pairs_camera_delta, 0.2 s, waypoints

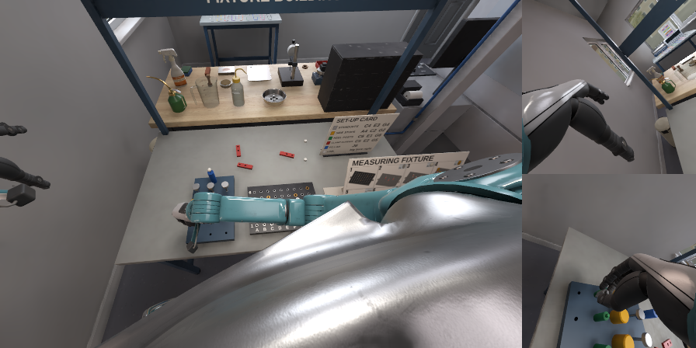R -228 164 597, 0 56 83, -90 -36 24, 8, tips 15 33 124, 24 55 125, 6 58 125. L -462 -33 353, -27 6 96, 39 92 6, 96, tips 15 12 123, 21 -106 124, 4 -106 125. Base. Head -28 56. Camera 720, 0 -56 -83

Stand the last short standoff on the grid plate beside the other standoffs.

R: position x=+49 y=-21 z=+9 rotation rx=-0.2 ry=+0.2 rz=-0.2 grip=-8 thumb thumb_x=+0 thumb_y=+4 thumb_z=-1 index index_x=-1 index_y=-2 index_z=-1 middle middle_x=+0 middle_y=-2 middle_z=-1 | L: position x=+2 y=+0 z=+0 rotation rx=-0.2 ry=-0.1 rz=-0.1
